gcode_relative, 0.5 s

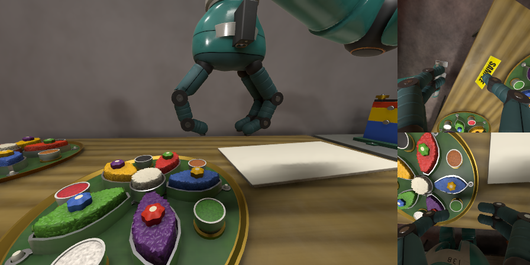R 356 -108 122, 2 1 -100, -8 -100 -1, 46, tips 0 -32 130, 12 31 130, -12 31 131. L 304 442 153, 0 0 -100, 99 17 0, 70, tips 0 44 145, 12 -43 146, -12 -43 147. Base. Camera 187 -25 168, 94 -26 -23, -26 -96 0

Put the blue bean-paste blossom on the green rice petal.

T1 G91 G1 X-6.1 Y-128.2 Z32.6 A-0.2 B0.0 C0.0 S46.7
T2 G91 G1 X0.0 Y0.0 Z0.0 A0.0 B0.0 C0.0 S69.8
